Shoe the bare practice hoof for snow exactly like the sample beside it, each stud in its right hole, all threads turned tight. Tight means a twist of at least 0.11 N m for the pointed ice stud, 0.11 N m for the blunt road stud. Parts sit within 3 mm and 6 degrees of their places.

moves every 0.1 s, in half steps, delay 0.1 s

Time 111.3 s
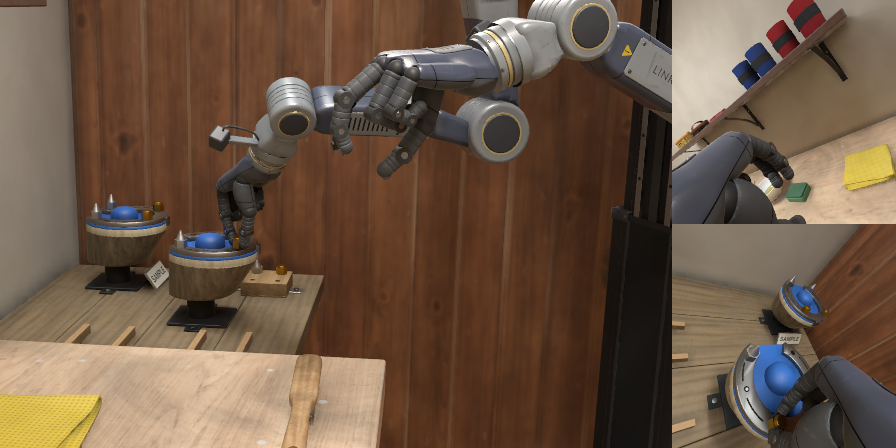C514 R459589602500600499445501583004t514533624i516559625m506545563r490543556l478542551e550545599 L504535475452587486581550530036t515479625i524428625m506428625r490460566l479461559e614542510

R499498497503610499500t505519493
R497498496501610498500
R496498498499604497500
R498498499499566497500
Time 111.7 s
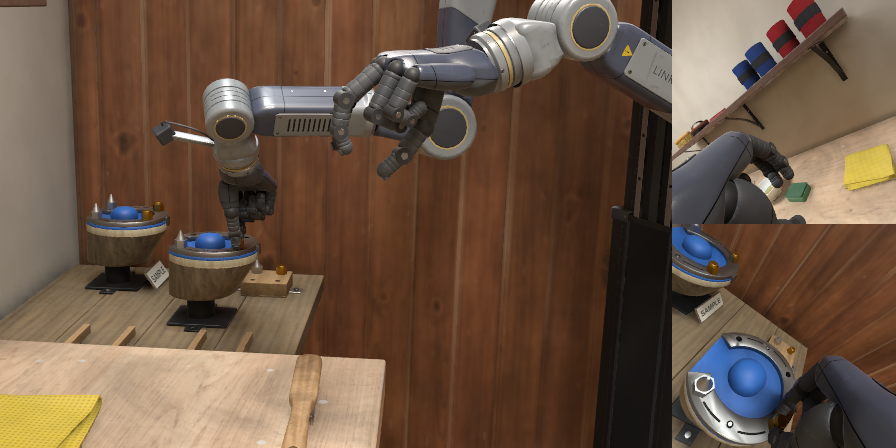C514 R459589602499600500525500597004t514534624i516560626m506545563r490543556l478542551e529542589 L504535475452587486581550530036t515479625i524428625m506428625r490460566l479461559e614542510

R499498497501524498500
hold
hold
R498496499500494500500t505514495i503484494
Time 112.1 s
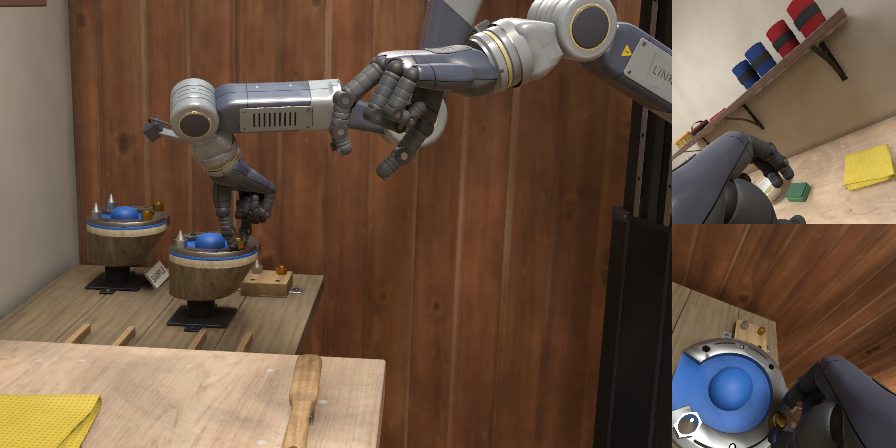C514 R459589602500600500553500585004t514534624i515560626m506545563r490543556l478542551e522539586 L504535475452587486581550530036t515479625i524428625m506428625r490460566l479461559e614542510

R498496499500482500500t501506498i501494498
R498498499498448499500t499500500i500501500
R497498501498414499500t499498500i500502500
R500496500500398500500t500496500i500502500
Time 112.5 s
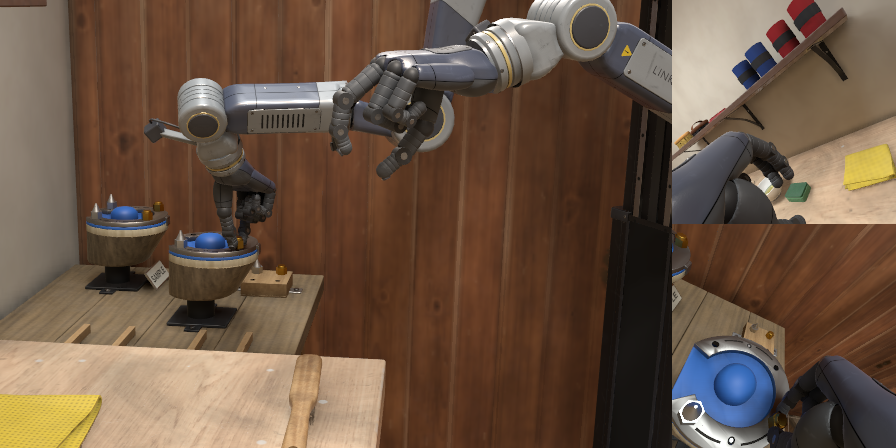C514 R459589602500600500536500593005t515534624i515562626m506545563r490543556l478542551e526541588 L504535474452587486581550530036t515479625i524428625m506428625r490460566l479461559e614542510

R503496499500396500500t500496500i500503500
R503498499500398500500t500495500i499503499m500501503r500498503l500500502
R503500499499400502500t501497500i500502499m500500505r500498506l501498505
R503500499499400502500m500497506r500499505l500499503
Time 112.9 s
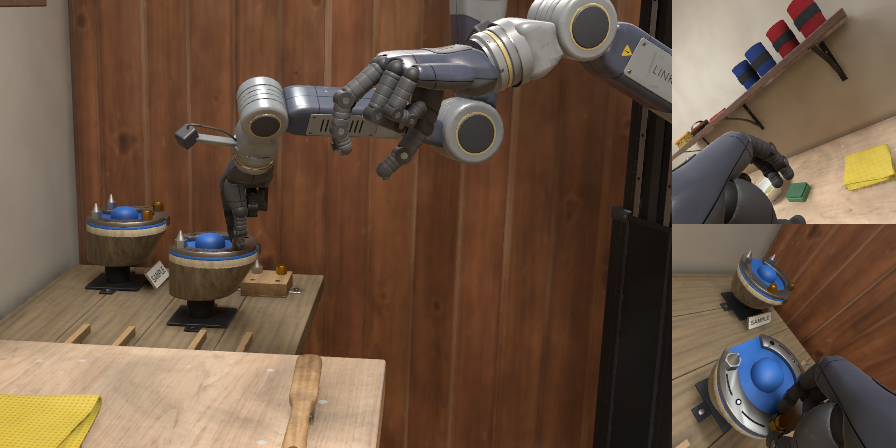C514 R458588602501600500460501592011t514529624i515566626m506545564r490542556l478542551e545545597 L504535475452587486581550530036t515479625i524428625m506428625r490460566l479461559e614542510

R503500499499400502500m500498506r500500503l501498505
R502500501499408502500m500501504r500500502
R501500503500416500500m500501504r500500502
R501500503500420500500r500500502l500500502
